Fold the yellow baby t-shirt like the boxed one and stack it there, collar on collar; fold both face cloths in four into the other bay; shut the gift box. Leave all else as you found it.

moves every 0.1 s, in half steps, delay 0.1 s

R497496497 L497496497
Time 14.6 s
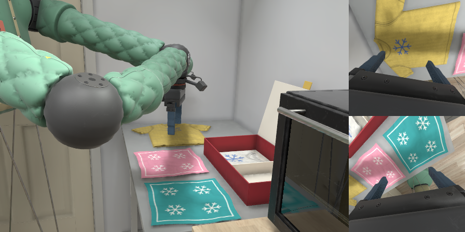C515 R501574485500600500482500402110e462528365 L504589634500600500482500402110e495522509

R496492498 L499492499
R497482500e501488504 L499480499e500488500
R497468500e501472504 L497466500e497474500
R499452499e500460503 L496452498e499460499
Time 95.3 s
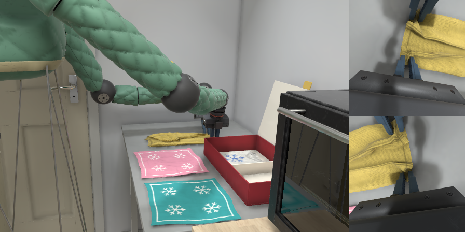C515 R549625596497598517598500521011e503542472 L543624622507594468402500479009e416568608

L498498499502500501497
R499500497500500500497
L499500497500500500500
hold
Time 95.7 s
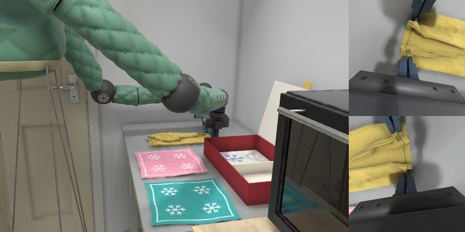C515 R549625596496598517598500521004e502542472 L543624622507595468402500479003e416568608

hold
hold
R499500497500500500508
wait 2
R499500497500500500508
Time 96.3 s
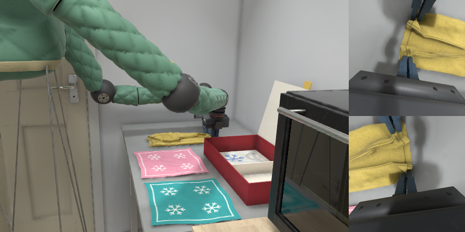C515 R549625596496598517598500522005e502542472 L543624622507595468402500479003e416568608

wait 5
R499500497500500500504 L499498497500500500497
hold
hold
L499498497500500500504
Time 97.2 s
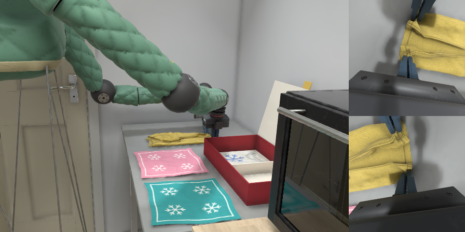C515 R549625596496598517598500522004e502542472 L543624622507594468402500479002e416568608

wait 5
R497490497501502498500 L498490499501500498500
R497480497 L496480498502500496500
R498470495502500496500 L494468498502500496500
R494460493502500494500 L493460497502500494500
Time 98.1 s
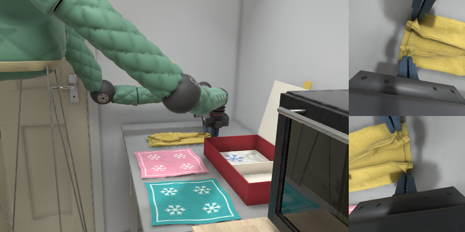C515 R548621596498598517598498521004e503542470 L543621622509595469402502479002e414568609

R490456492500500494500 L489458500500500494500
R486454492500500494500 L486456498500500494500
R483454493502500494500e513490490 L483454499502500494500e493502501
R480458490502500494500 L480456496502500494500e489504500
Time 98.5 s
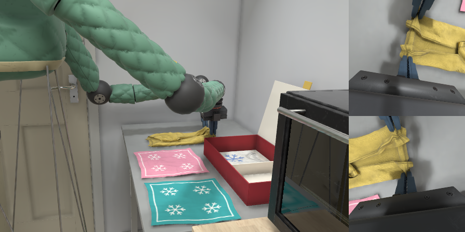C515 R546612594503598519598493521004e506541464 L540612622513594470403507479002e409570610

R478460491501500492500 L476460494500500494500e485504500
R473460491501500492500 L474460494501500492500
R473464493502500494500 L473464493500500494500
R474470494502500496500 L473470491502500494500
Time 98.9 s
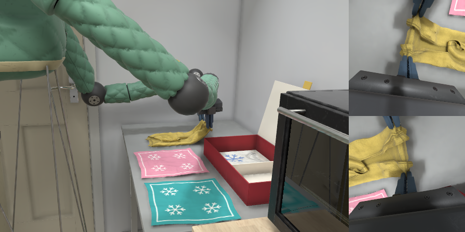C515 R541605593508598520597488521004e508540459 L535604621518594471403512479002e402571610

R483482495 L483482493
L493492497
hold
hold
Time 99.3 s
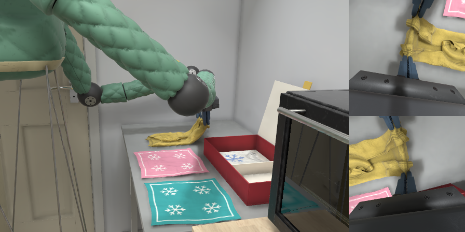C515 R539603593508598520597487521004e508540458 L533602620519594471403513479002e400572611

hold
L499496497
R498494495 L500496496
R499494493 L500496494
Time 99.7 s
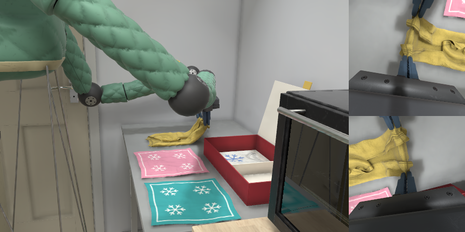C515 R539602592508598520597487521004e508540458 L533602620519594471403513479002e400572611

hold
L500496496
R499498497 L499496497
hold
hold
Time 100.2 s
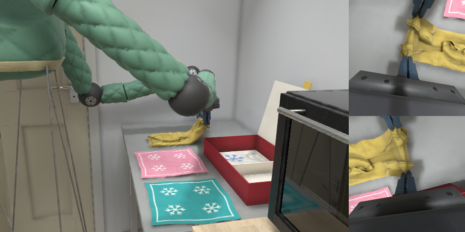C515 R539603592508598520597487521004e508540457 L533602620519594471403513479002e400572611

hold
R491490496502500496500 L491490496499500497500
R483484495 L481484494500500496500
R475480492500498496500 L475480492502500496500
R471478492500500494500 L471478492502500496500
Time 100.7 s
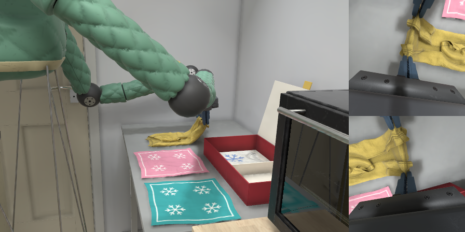C515 R536600591511597520597485521004e508541455 L530600619521593471404515479002e396573611

R464476492500500494500 L467478491500502494500
R462478488500500494500 L463478489500502494500
R460478487502500494500 L457480489502500494500e468510493
R455480488502500494500 L453478489503500493500
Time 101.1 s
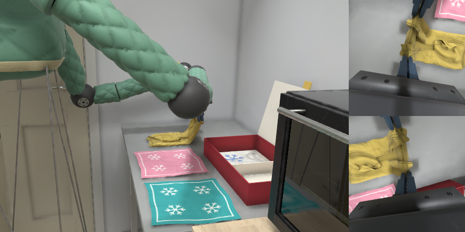C515 R530597590515597521596481521004e507542452 L524596618524593472404519479002e388575611

R451482488501500492500 L450482485501500492500
R444484488501500492500 L447484487501500492500
R443490487501500492500 L444490488501500492500
R443496485501500492500 L443494487501500492500e444508488
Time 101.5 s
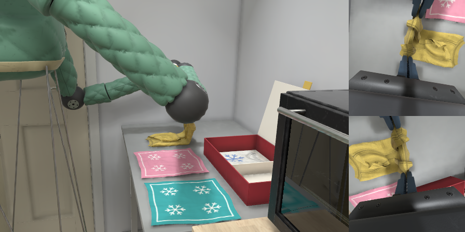C515 R519593588520595522595476520004e506545449 L513593616530592473405525479002e374576610

R442500484501500492500 L440500483501500492500e440508482
R442502484501500492500 L442504484501500492500e440506483
R442510484501500492500 L442510484503500493500e437504485
R443516485502500490500 L443514485504500491500e436502482
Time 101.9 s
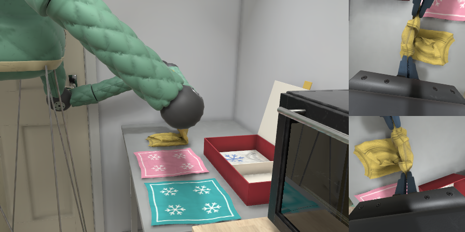C515 R506594585526594523593469520004e502549446 L501594613535590474407531480002e359578606

R444518488504500491500 L447518487502500490500e437500480
R446522488503500493500 L449522487501500492500e439500479
R453528487501500492500 L453526489501500492500e445500477
R459528489502500490500 L457530489501500492500
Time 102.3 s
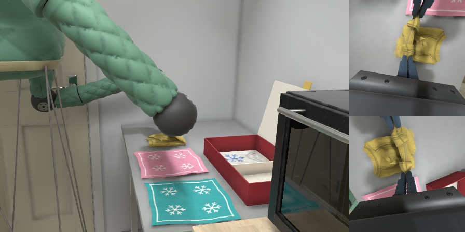C515 R494600582533591525591462519004e498553445 L488600610542588476410538480002e344578601

R463532491501500492500 L463532489501500492500
R467534491501500492500 L469532491503500493500
R473532491503500493500 L473534493503500493500
R477532493503500493500 L477534493503500493500e471500477
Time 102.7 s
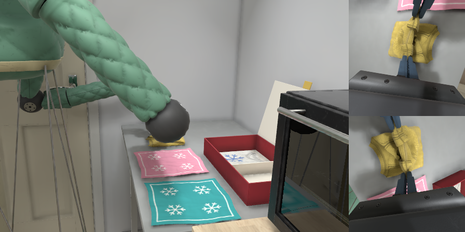C515 R488607581538589526588457519004e493557444 L482606609546586477411542481002e333577596

R483532495500500494500 L483532495501500492500e480502476
R486532496500500494500 L486530496501500492500e484502480
R491530496502500494500 L489530495502500494500
R493526495502500494500e495504502 L493526495502500494500
